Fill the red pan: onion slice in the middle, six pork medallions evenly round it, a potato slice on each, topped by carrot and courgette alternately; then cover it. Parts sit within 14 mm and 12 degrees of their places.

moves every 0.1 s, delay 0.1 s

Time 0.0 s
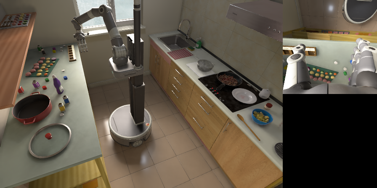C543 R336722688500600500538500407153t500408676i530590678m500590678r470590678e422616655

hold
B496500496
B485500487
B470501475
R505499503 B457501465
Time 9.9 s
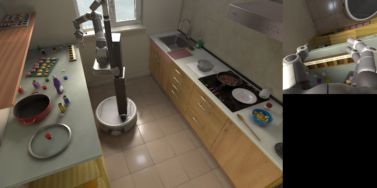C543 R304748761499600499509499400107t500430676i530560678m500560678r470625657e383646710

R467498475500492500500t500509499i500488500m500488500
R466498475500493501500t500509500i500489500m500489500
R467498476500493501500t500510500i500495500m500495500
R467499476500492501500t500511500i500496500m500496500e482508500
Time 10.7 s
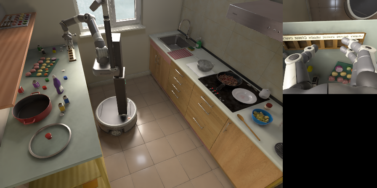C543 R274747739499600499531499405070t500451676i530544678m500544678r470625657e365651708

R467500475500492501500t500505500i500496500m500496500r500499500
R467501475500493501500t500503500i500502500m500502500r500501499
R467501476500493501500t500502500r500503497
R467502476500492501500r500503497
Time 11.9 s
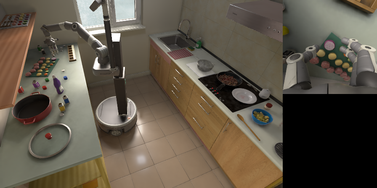C543 R231750707498600497561499421066t500454676i530543678m500543678r470618663e331670694

R491509494
R497511498
R499511500
R500510500
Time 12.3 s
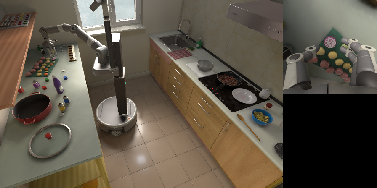C543 R227755705497600498563500422066t500454676i530543678m500543678r470616665e326674692

R501507500r500506495
hold
R500499500
Rr500505496
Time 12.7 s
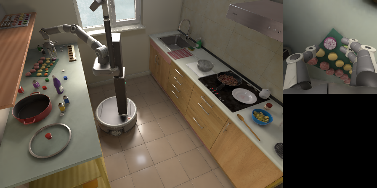C543 R228757705497600498563500422066t500454676i530543678m500543678r470618663e327675692

R500501499r500505496
R499507499r500505496
R498513498r500504496
R498520497500499500500
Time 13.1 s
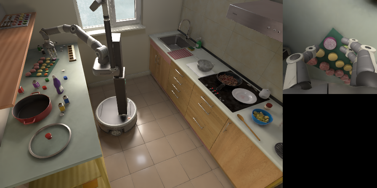C543 R227760704497600498562500422066t500454676i530543678m500543678r470623659e326676692

R499523498r500503497
R500518499
R500512500r500503497
R500505500r500504496
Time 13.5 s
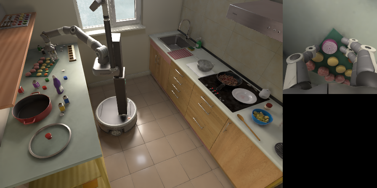C543 R227768704497600498563500422066t500454676i530543678m500543678r470622660e325680693

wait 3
R500500500
hold
R500501500
R500502500
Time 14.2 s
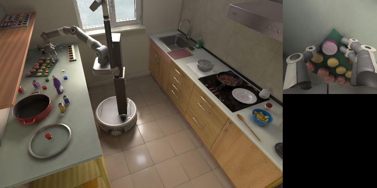C543 R227768704497600498563500422066t500454676i530543678m500543678r470621660e325680693

hold
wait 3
R500501500
hold
R500501500
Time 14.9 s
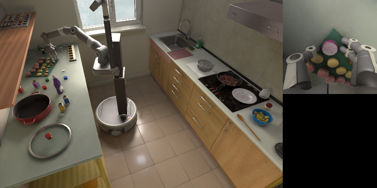C543 R227769704497600498563500422066t500454676i530543678m500543678r470621660e325680693

hold
hold
R500501500
hold
R500501500
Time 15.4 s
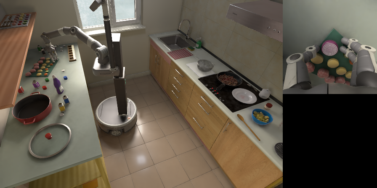C543 R227770704497600498563500422066t500454676i530543678m500543678r470621660e325680693

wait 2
Rt500504500i500496500m500496500r500503497
Rt500512500i500488500m500488500
Rt500503500i500498500m500498500
Rt500506499i500496499m500496499r500499500
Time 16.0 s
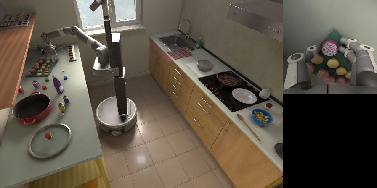C543 R227770704497600498563500422054t500460676i530537678m500537678r470620661e325680693

Rt500505499i500497499m500496499r500496503
Rt500506499r500495504
Ri500497500r500497502
Ri500498500m500495499r500499501
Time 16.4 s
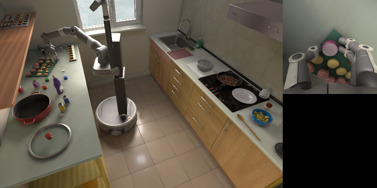C543 R227770704497600498563500422052t500462676i530534677m500537678r470612667e325680693

Ri500498500m500494499
R501498500r500501499
R501496500t500504499
R500493500
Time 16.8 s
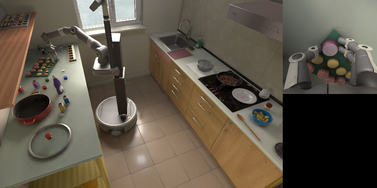C543 R227769704497600498563500423051t500462676i530532677m500537678r470610669e325680693

R500490498499500500500
R503489490498500501500
R506488482498500502500
R510484470498500502500e515478504
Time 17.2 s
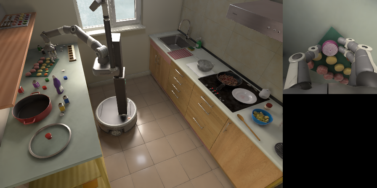C543 R228765700496600496563500422051t500463675i530532677m500537678r470606671e327675694

R512481460497500503500
R513483454496500503500
R513487451496500503500
R511490450496500503500
